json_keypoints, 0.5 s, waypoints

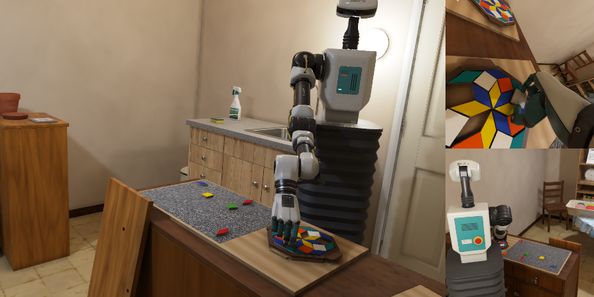R 646 -211 33, 0 0 -100, 100 9 0, 18, tips 17 24 107, 17 68 108, 7 45 62, -10 43 56, -22 42 51. Base. Camera 1597 -289 496, -97 -13 -21, -15 99 7
{"arm": {"points": [646.0, -210.9, 153.3, 627.3, -212.6, 33.2, 665.4, -209.0, 33.3], "thumb": [17.0, 23.6, 106.7], "index": [17.1, 68.5, 107.7], "middle": [6.5, 45.2, 62.3], "ring": [-9.8, 43.2, 55.6], "little": [-21.9, 41.8, 50.9]}, "base": [0.0, 0.0, 0.000]}

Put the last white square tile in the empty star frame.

{"arm": {"points": [645.3, -211.8, 152.1, 633.9, -212.7, 32.1, 657.0, -210.3, 32.1], "thumb": [16.8, 28.7, 104.2], "index": [18.2, 61.9, 105.2], "middle": [6.5, 45.3, 62.2], "ring": [-10.0, 43.4, 55.4], "little": [-21.2, 40.9, 51.5]}}
